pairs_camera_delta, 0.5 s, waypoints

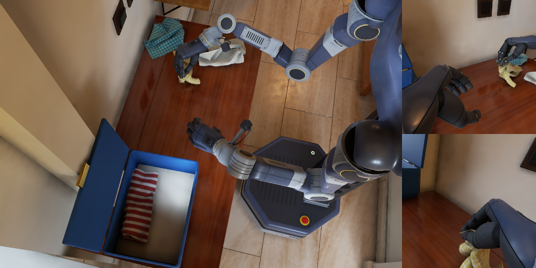R -67 -219 1294, -27 73 62, -92 0 -39, 0, tips 15 43 124, 21 51 126, 5 49 127, -12 47 122, -28 49 109. L 18 -28 1177, 1 -26 96, 92 39 9, 44, tips 14 -18 125, 21 -76 125, 4 -77 125, -13 -77 121, -27 -79 110. Base. Camera 1233, 2 -37 -93

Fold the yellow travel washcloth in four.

R: position x=+32 y=-29 z=-72 rotation rx=-13.7 ry=+7.1 rz=+3.5 thumb thumb_x=+4 thumb_y=+31 thumb_z=-16 index index_x=-2 index_y=-19 index_z=-9 middle middle_x=+0 middle_y=-11 middle_z=-6 ring ring_x=+0 ring_y=+0 ring_z=+0 little little_x=+0 little_y=+0 little_z=+0 | L: position x=+0 y=+0 z=+0 thumb thumb_x=+0 thumb_y=+0 thumb_z=+0 index index_x=+0 index_y=+0 index_z=+0 middle middle_x=+0 middle_y=+0 middle_z=+0 ring ring_x=+0 ring_y=+0 ring_z=+0 little little_x=+0 little_y=+0 little_z=+0 | base forward=+0 left=+0 turn_left=+0.0
